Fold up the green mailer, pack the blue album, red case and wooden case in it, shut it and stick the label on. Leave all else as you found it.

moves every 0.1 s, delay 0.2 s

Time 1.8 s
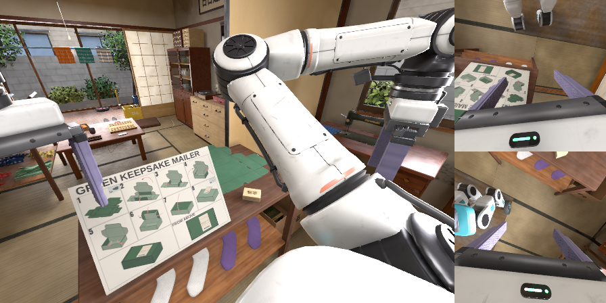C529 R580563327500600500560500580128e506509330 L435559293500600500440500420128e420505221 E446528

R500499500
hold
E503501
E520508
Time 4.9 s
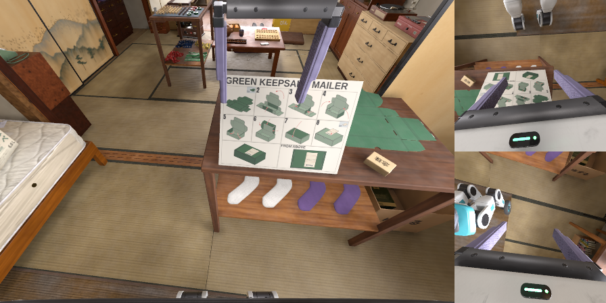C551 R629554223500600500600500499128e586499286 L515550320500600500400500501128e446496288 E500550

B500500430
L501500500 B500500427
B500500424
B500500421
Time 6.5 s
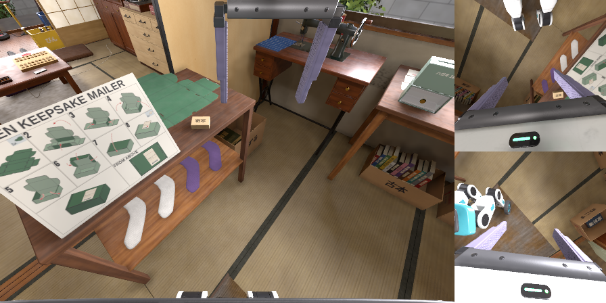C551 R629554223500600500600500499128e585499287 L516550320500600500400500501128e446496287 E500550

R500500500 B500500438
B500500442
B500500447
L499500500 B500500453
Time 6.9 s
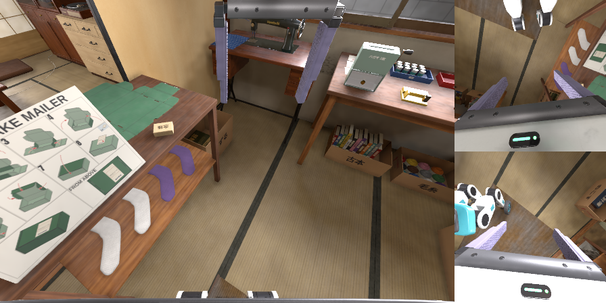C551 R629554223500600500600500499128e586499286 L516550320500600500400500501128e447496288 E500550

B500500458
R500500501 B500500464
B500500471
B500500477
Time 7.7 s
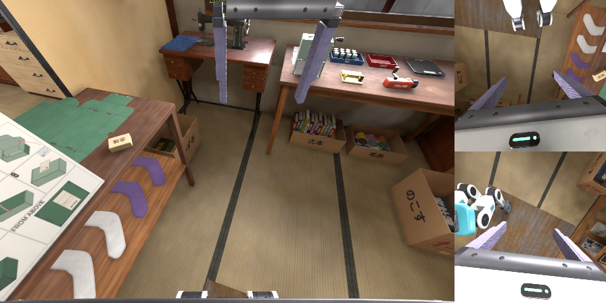C551 R629554223500600500600500499128e587499285 L515550320500600500400500501128e448496289 E500550

B512500500
B521500500
B529500500
B536500500
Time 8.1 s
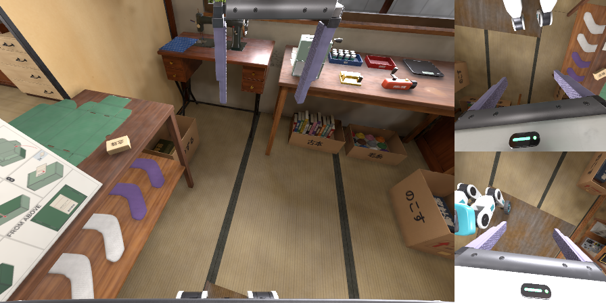C551 R629554224500600500600500499128e587499284 L515550320500600501400500501128e448496288 E500550

B543500500
B549500500
B555500500
B559500500
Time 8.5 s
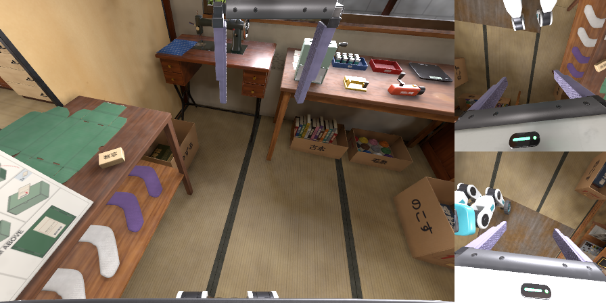C551 R629554224500600500600500499128e587499282 L515550320500600501400500501128e448496286 E500550

B563500500
B566500500
B568500501
B569500501
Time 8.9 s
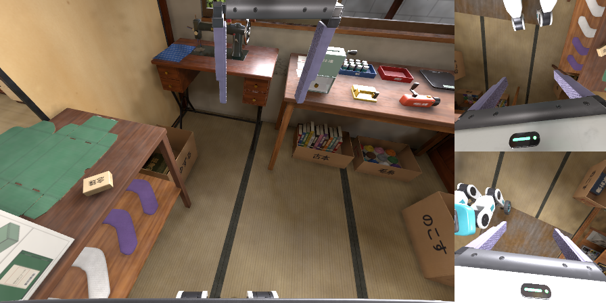C551 R629554224500600500600500499128e587499285 L515550320500600500400500501128e448496289 E500550

B570500500
B569500500
B567500500
B563500500
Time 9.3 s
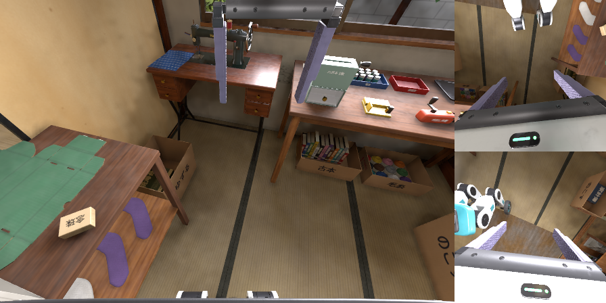C551 R629554224500600500600500499128e587499284 L515550319500600500400500501128e448496289 E500550

B560500500
B555500500
B550500500
B544500500
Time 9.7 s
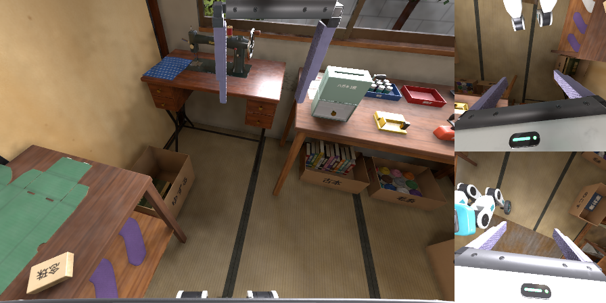C551 R629554223500600500600500499128e587499284 L515550319500600500400500501128e448496289 E500550

B538500500
B530500500
B522500500
B514500500
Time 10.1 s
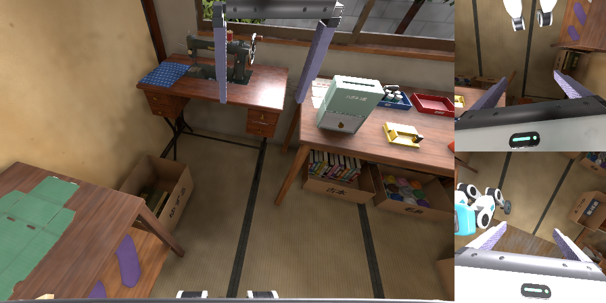C551 R629554223500600500600500499128e587499283 L515551319500600500400500501128e448496287 E500550

B507500501
B501500503
B499500509
B500500518
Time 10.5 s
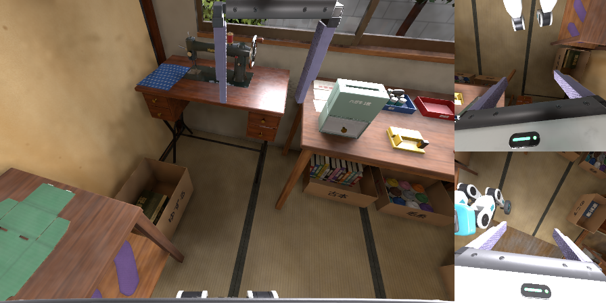C551 R629554224500600500600500499128e587499284 L515551319500600500400500501128e448496289 E500550

B501500526
L499500501 B501500534
R499500501 L499500500 B500500541
L499500500 B500500548
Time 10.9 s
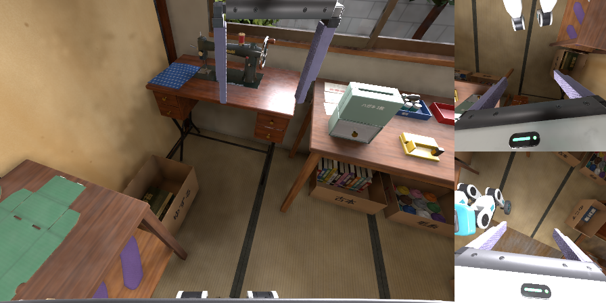C551 R629554224500600500600500499128e588499283 L515550319500600500400500501128e449496289 E500550

B500500554
L499500501 B500500559
B500500565
R500499500 B500500570
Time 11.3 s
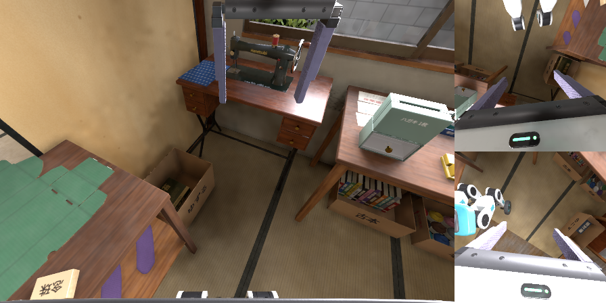C551 R629554224500600500600500499128e588499283 L515550320500600500400500501128e449496290 E500550

B500500573
B500500576
R500500500 B500500579
B500500581
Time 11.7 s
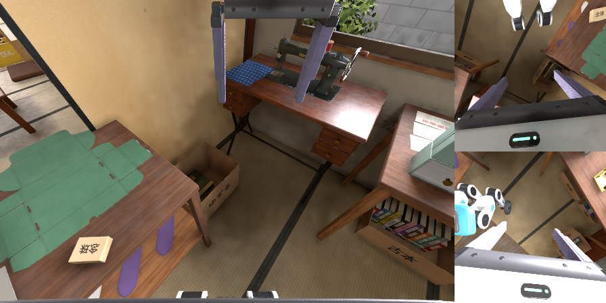C551 R629554224500600500600500499128e587499285 L515550320500600500400500501128e447496289 E500550

B500500581
B500500581
B500500581
B500500579
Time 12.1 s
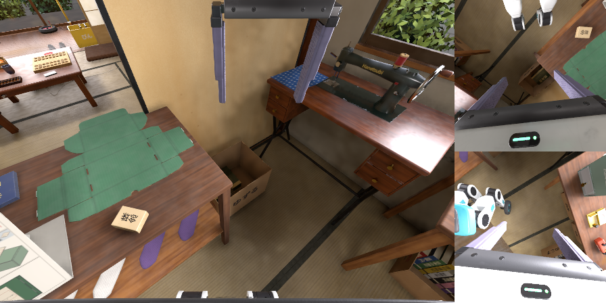C551 R629554224500600500600500499128e587499285 L515550320500600500400500501128e447496289 E500550

B500500576
B500500573
B500500569
B500500565
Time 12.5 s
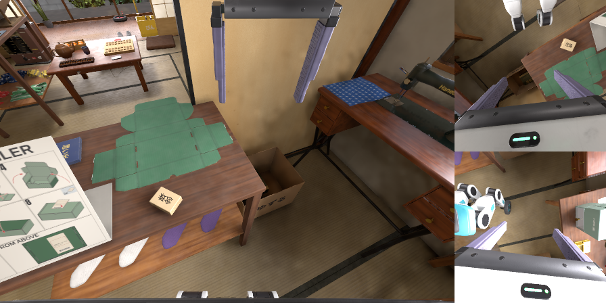C551 R629554224500600500600500499128e589499282 L515550320500600500400500501128e450496290 E500550

B500500560
B500500554
B500500547
R500500499 B500500540
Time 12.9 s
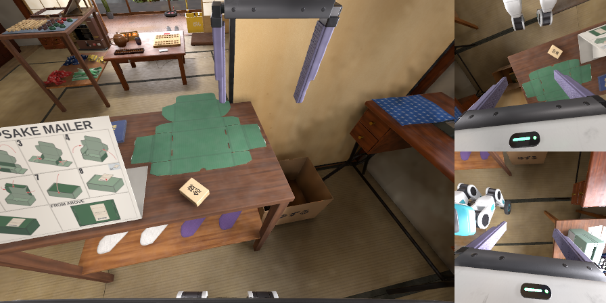C551 R629554224500600500600500499128e588499283 L515550320500600500400500501128e449496290 E500550

B500500533
B500500525
L501500499 B500500517
R501500499 B500500509
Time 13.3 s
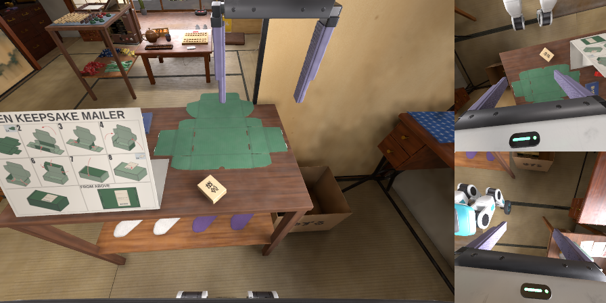C551 R629554224500600500600500499128e588499284 L515550320500600500400500501128e448496290 E500550

hold
L501500500
hold
hold
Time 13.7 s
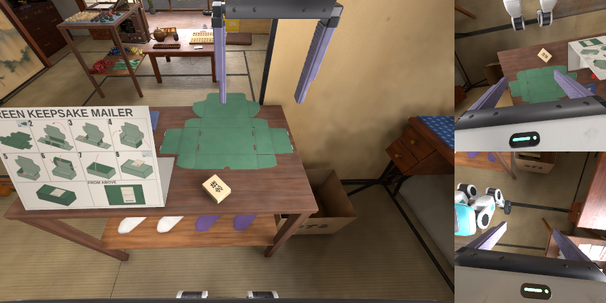C551 R629554224500600500600500499128e587499285 L515550319500600500400500501128e448496289 E500550

hold
L482502503497507500460
L464504507495514501460
L455505509494516501460
L454505508493517501500e470508504
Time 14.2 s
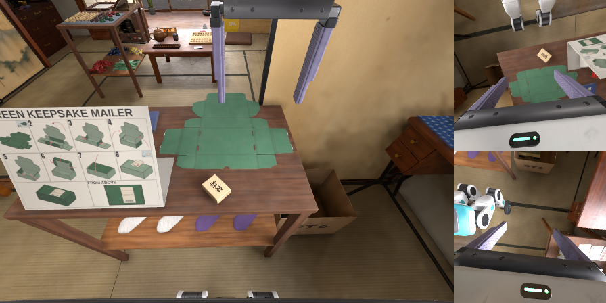C551 R629554224500600500600500499128e587499285 L512551320499600499400499505128e445497290 E500550

L453505508493517501460
L452505509494516501460
L451505510494516501460e475504498
L450504510494516502462e479498495
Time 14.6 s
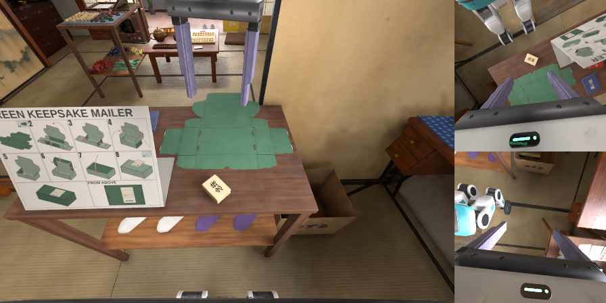C551 R629554224500600500600500499128e587499285 L492553324497599489405500530088e432501292 E500550

L450503509494516502500e482495493
L451505509494516501500e484495493
L451505510494517501500e486496493
L450504510494517501500e489496494
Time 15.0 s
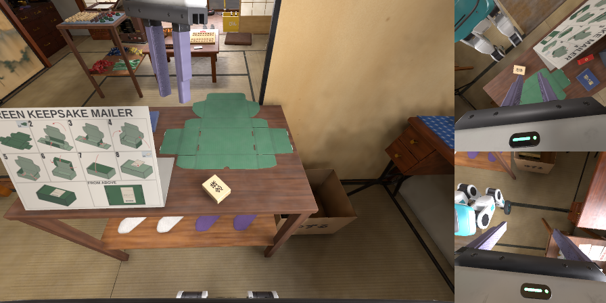C551 R629554224500600500600500499128e587499285 L470555328492598481415503552040e421502291 E500550

L450504510494516502500e490500496
L452504509495517502500e490504499
L453505509494517501500e493502498
L454505509494517501500e496501499
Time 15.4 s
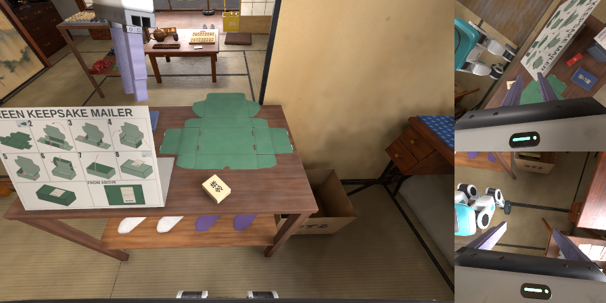C551 R629554224500600500600500499128e587499285 L448557333486596475430508571040e416500288 E500550

L457504508494517502500
L460505507494517502500
L463505507494517501500
L466505506494517501500
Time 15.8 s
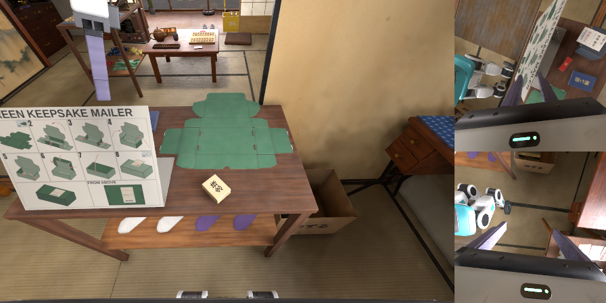C551 R629554224500600500600500499128e587499284 L428559337477593471450515586040e413502288 E500550

L470505505494517501500
L474505504494516501500e498502500
L479506503495516502500e498500499
L484505502495516502500
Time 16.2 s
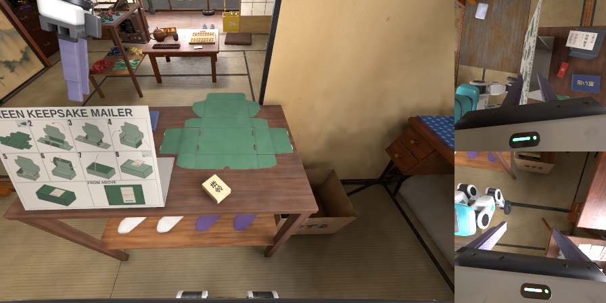C551 R629554224500600500600500499128e587499284 L413561339468590469473523594040e411506289 E500550

L490504501495513501500
L496503500496510500500
hold
L500500500
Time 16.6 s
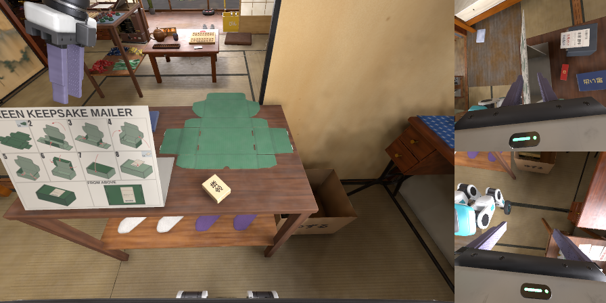C551 R629554224500600500600500499128e587499284 L406563340460586469494531595040e410507289 E500550

hold
hold
L496509495495500500500
L491517490490500500500e504509506
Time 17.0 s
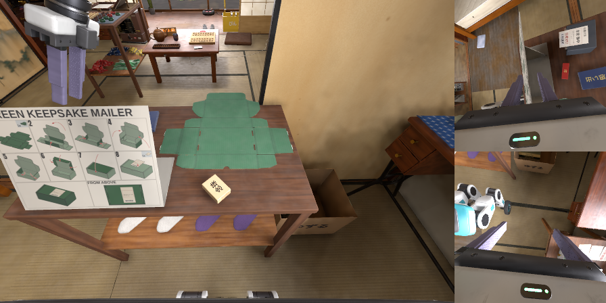C551 R629554224500600500600500499128e587499284 L405564340458586470498532595040e410507289 E500550

L490519489489500500500e507508507
L492516491490500500500e508509506
L495510494493501500500e506507505
L497506497496501500500e504503502
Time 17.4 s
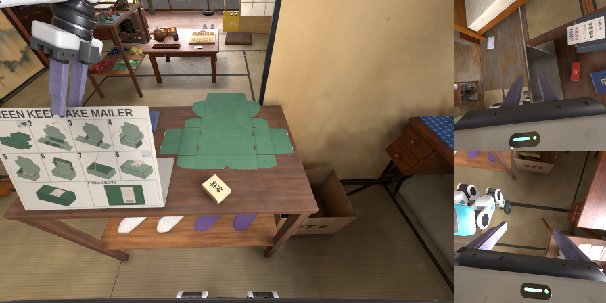C551 R629554224500600500600500499128e587499284 L402570336458581459498545589040e412510291 E500550

L498502498
hold
hold
L500500500500499500460
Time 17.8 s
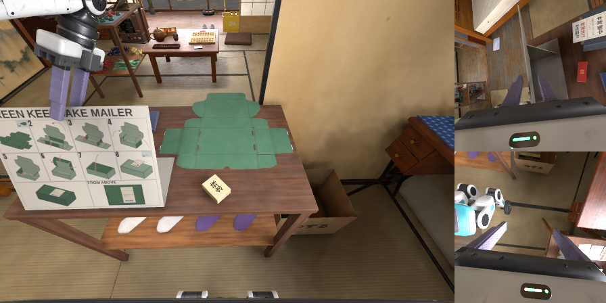C551 R629554224500600500600500499128e587499284 L401572335458579455499550587040e413512293 E500550

hold
L500500500500500500500
hold
L500501501
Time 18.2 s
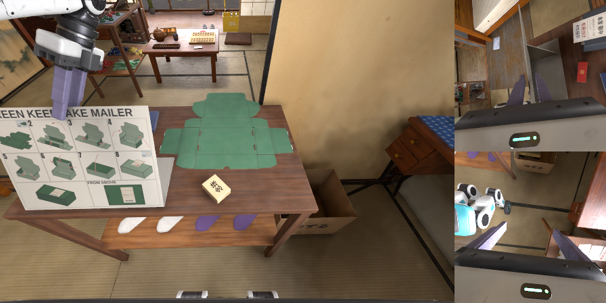C551 R629554224500600500600500499128e587499284 L401572335459579454498550587016e413512293 E500550

hold
hold
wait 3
Re504506502
Re512517504
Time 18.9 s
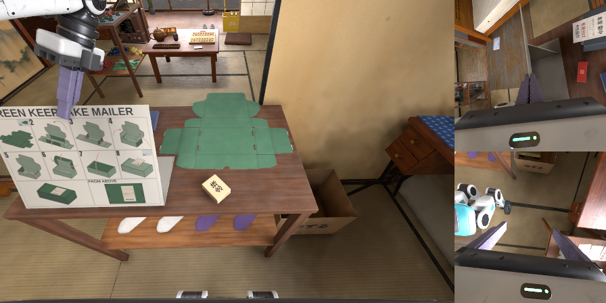C551 R629554224500600500600500499128e587499284 L401572335458579454499550587002e414512293 E500550

Re518525505
Re520527503
R500500501500500500460e517525502 L500500500
R501498509499497498460e498514507 L500497500
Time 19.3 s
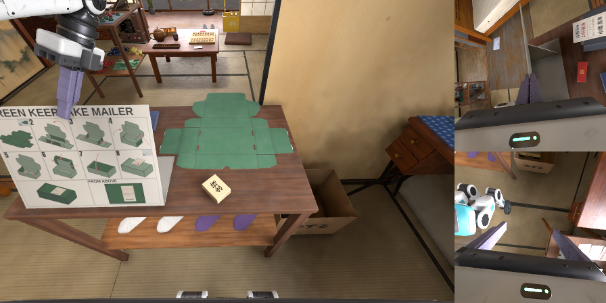C551 R629554224500600500600500499128e591506286 L401572335458579454499550587002e414512293 E500550

R502496519496494496460e474502514 L501493499e503492498
R503494529494492493500e451497519 L510487490501493499500e501483494
R505494537492490490464e437498520 L522484480503485499500e498478490
R505497538490488489500e440511518 L528484476503482499500e497478488
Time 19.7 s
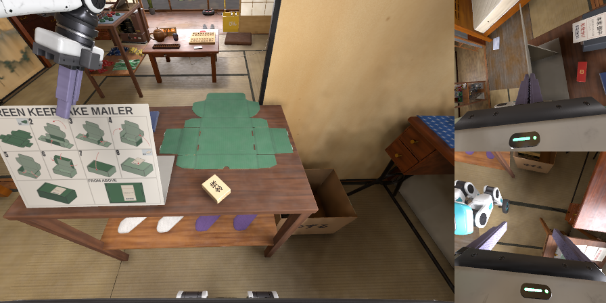C551 R630553228503600497600497504115e590512289 L401571335458579455499549587002e414510292 E500550

R505500535490488489500 L530487477501482499500e498483490
R505503533490489490500 L529488480501481499500e497487492
R505504530490489490500 L527489482501481499500e496489492
R505504528490488489500 L524490485501481499500e495492493
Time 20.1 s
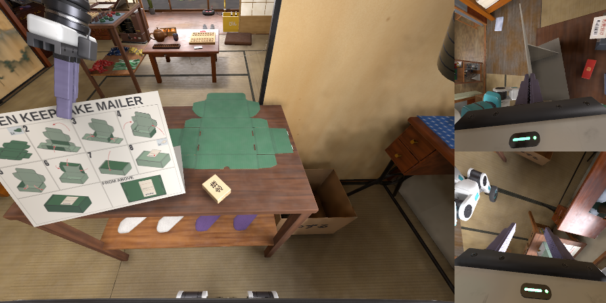C551 R632552244520597485596483522079e566518298 L412565326472582450478545586002e412501287 E500550

R505505526491488489500e472541501 L521490487500481499500e494494493
R505506525491488490500 L518489490500481499500e492496494
R505507524490488491500e478541495 L516489492500482499500e489499494
R504507524490488491500e486548492 L514489494500482499500e488501494
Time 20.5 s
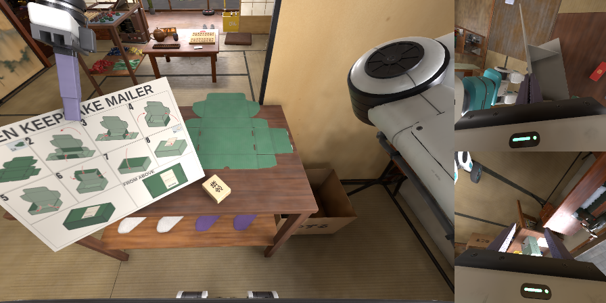C551 R634554256539589475587473542079e551535300 L423561319489583446454544577002e410497284 E500550

R505507523490488490500e493552489 L512490496500482499500e487503494
R504507523490487491500e497552486 L509490498500482499500e485505493
R503506523490487491500e500549483 L507489499500481499500e484506493
R503506522491487491500e500544481 L506489501500481498500e484507494
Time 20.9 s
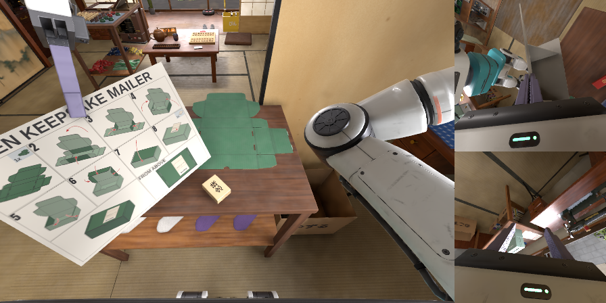C551 R636557267556577470573470561079e544556296 L429557316505584445434544561002e404497281 E500550

R503507522491487492500e500539480 L505489503500482498500e484509494
R502507523490487492500e501536478 L502489504500482499500e484510495
R501506524490487492500e502535477 L501489505499481499500e486508493
R499506524490487492500e504533476 L500490506499481498500e488505493
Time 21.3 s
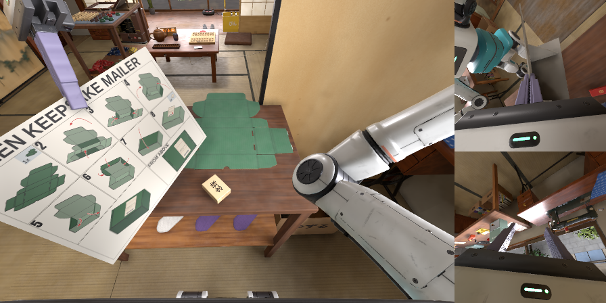C551 R638560277572564472555472578079e543576288 L431552317522584450420545540002e397500278 E500550

R499506524490487492500e507531475 L498490507500482498500e488506493
R498507524490486492500e509528474 L496489509500482499500e488505492
R497507525490486492500e504524475 L496489510500482499500e491502492
R496507525490487492500 L495490511500482498500e492501492
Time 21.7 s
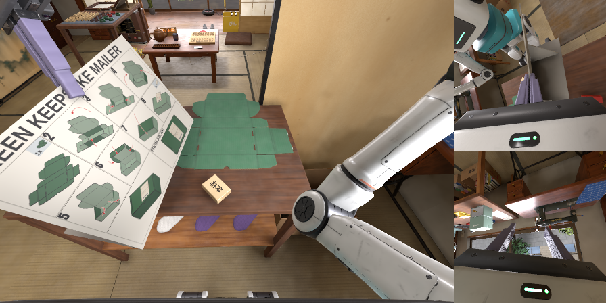C551 R637562288584550479535480591079e545590277 L431548319536583458413546516002e391503275 E500550

R495507525491487492500e504518477 L493490512500482498500e490505493
R494507525491486492500e512519475 L492490514500481499500e491505494
R494507525490486492500e511517476 L492490514500481499500
R492508526490487492500 L491491515500482498500
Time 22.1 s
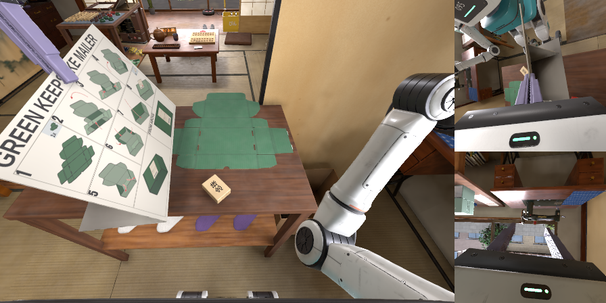C551 R636566299593536490514492599079e547600267 L429544324548583470412547490002e387504271 E500550

R490508526490487492500 L489491516500482498500
R489508525490487491500 L488492517500482499500
R489508525490487491500 L488492517500482499500
R488508525490486492500 L488492519500481498500e495504497
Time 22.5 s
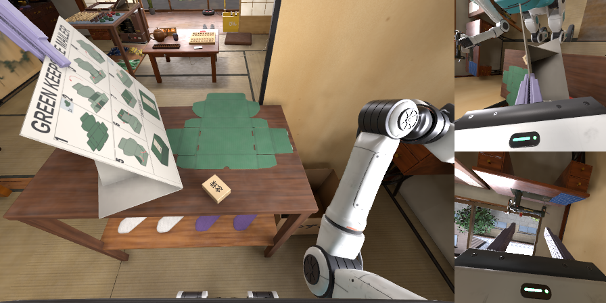C551 R632569310597524505493507600079e550606257 L425540331556582485420549465002e384505269 E500550

R487508525490486491500e515509481 L487493520500481498500
R485509525491487491500e519508481 L485494520500482499500
R485510525491487491500 L486494520500482499500
R483510524491487491500 L486495521500482498500
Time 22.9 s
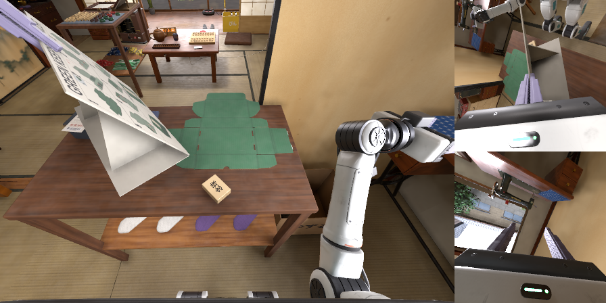C551 R627572322597513522475525594079e553610248 L419537339559581501434549444002e383505267 E500550

R482509523491487490500 L485497522500481498500e497505499
R481509523491487490500 L485498523500481499500e497505500
R481510523491487490500 L485498523500482499500e499502500
R480510522492487490500 L485500523500482499500
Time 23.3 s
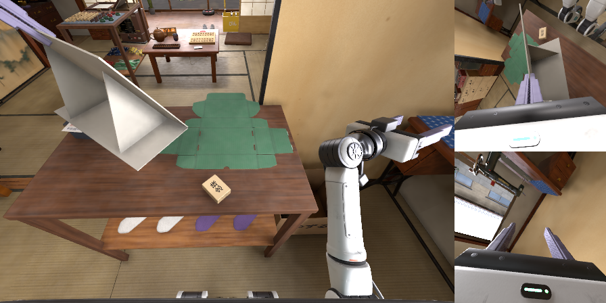C551 R619577332592503539463542583079e558612241 L412535349558580518454550427002e382506266 E500550

R479510521492487489500 L486503524500482499500
R478510521492486489500 L487505524501482499500
R478510520493487489500 L488507524501481499500
R481508515494489491500 L489510524500481499500
